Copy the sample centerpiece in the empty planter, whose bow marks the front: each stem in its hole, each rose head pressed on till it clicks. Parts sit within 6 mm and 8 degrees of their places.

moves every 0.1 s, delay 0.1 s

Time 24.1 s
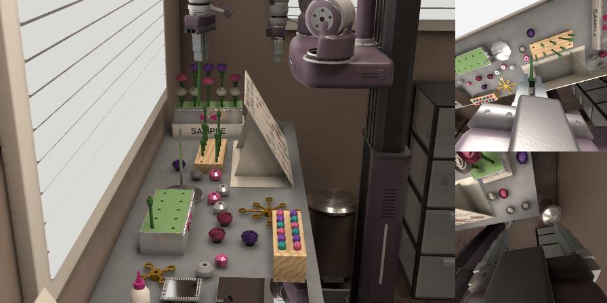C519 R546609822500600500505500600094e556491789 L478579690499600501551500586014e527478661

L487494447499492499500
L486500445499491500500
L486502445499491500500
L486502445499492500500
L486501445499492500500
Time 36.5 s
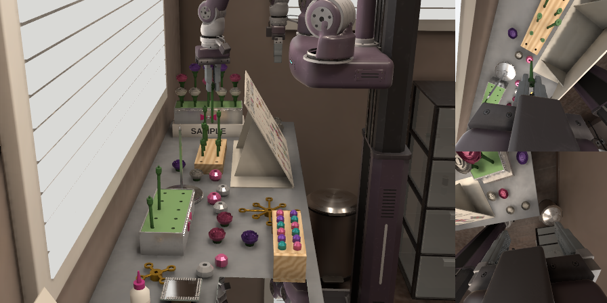C519 R546609822500600500505500600094e556491789 L486601687499600501595500532013e521487665

L478480453499486500500
L478484452499485500500
L477484452499485500500
L477484452499485500500
L477484452499485500500
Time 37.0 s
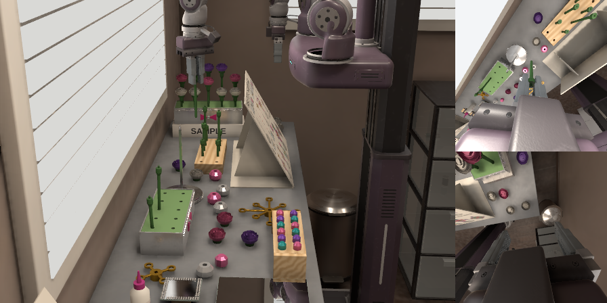C519 R546609822500600500505500600094e556491789 L474592663500600501584499555013e519483650

L477484451499485500500
L477484451499485500500
L477486451499485500500
L477490452499485500500
L478505455499486501500
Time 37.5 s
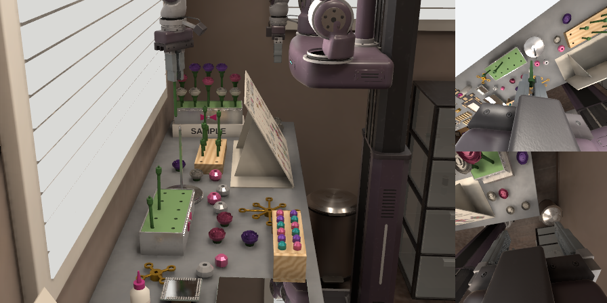C519 R546609822500600500505500600094e556491789 L462584638501600501566499576013e515484638

L482523461499488501500
L488539474499493501500
L495549487499497501500
L500553495
L501552499
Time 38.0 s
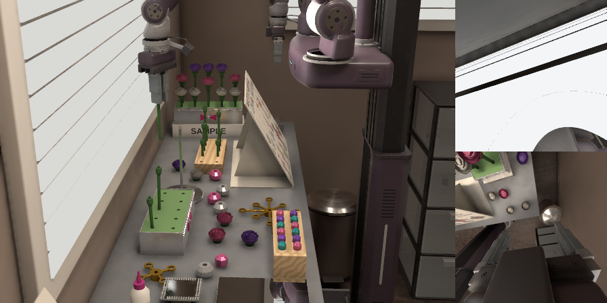C519 R546609822500600500505500600094e556491789 L455601624501600500554500584013e504498632

L502549500
L501543499
L501536499
L501529499
L501521500
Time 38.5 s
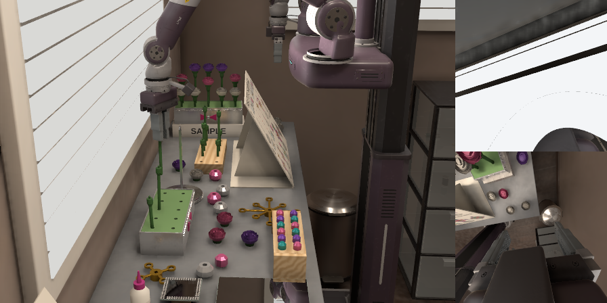C519 R546609822500600500505500600094e556491789 L455623624500600500554500584013e497512631

L502514500
L501507499
hold
hold
hold
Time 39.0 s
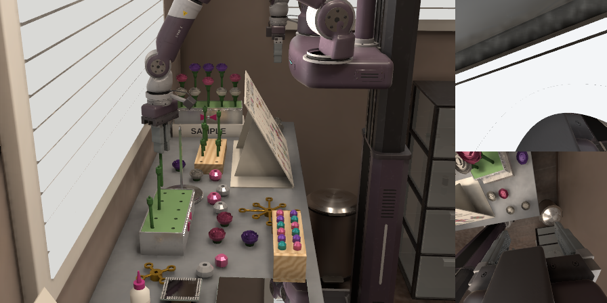C519 R546609822500600500505500600094e556491789 L455629624500600500554500584013e496515631

hold
L505502496
L508506493
L507506494
L504505497
L501505499
L500506500
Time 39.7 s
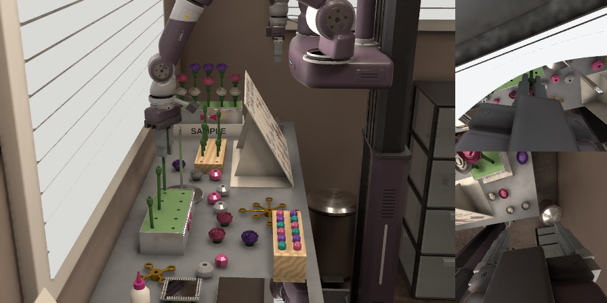C519 R546609822500600500505500600094e556491789 L457632623500600500554500584013e495516629

L501507500
L502508499
L501505499
hold
L501500499
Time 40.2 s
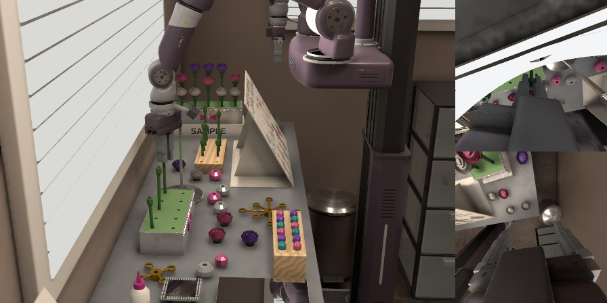C519 R546609822500600500505500600094e556491789 L457635623500600500554500584013e494519629

hold
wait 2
L500506500500500499500
L499513500500500498500
L500519500
L501521499
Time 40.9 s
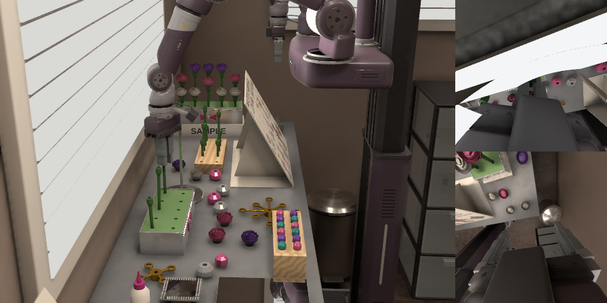C519 R546609822500600500505500600094e556491789 L457639623502600500554499584013e493524629

L501517499
L501510499500500501519
L501504499
hold
hold
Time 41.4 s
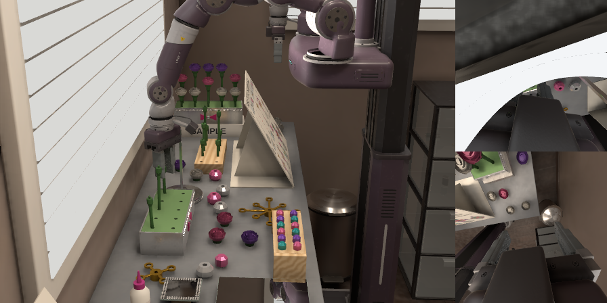C519 R546609822500600500505500600094e556491789 L457645623501600500554500584032e492529629

hold
hold
hold
hold
L501494500
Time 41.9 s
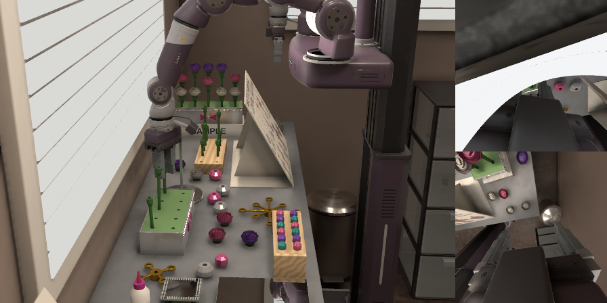C519 R546609822500600500505500600094e556491789 L457646623501600500554500584032e492529629

L501489500
L500481499
L500474499
L500466499
L501461500
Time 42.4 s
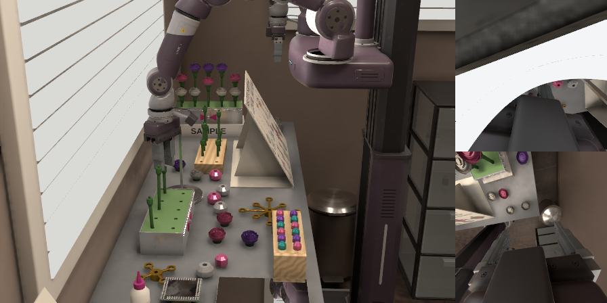C519 R546609822500600500505500600094e556491789 L457636623501600500554500584032e494519629

L502454500500500499500
L502450502500501499500
L504452512500505499500
L507460525500509500500
L510479538500513500500
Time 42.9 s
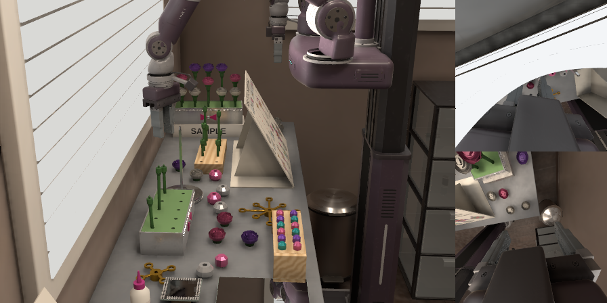C519 R546609822500600500505500600094e556491789 L458613627501600499558500582032e503501634

L513497546501516499500
L514509550501518499500
L513513549501518500500
L514515549501517500500
L514516549501517500500
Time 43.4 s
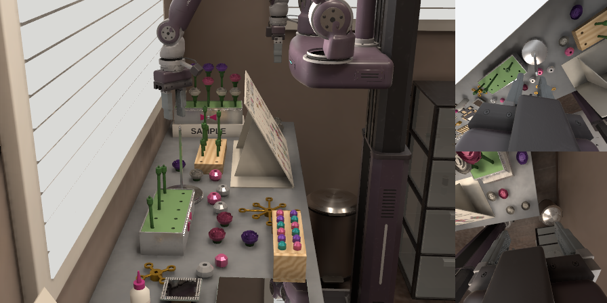C519 R546609822500600500505500600094e556491789 L464614651501600499579500561032e504500649

L515516549501518500500
L514516549501518500500
L514516549502517500500
L514516549502517500500
L513516549501518500500
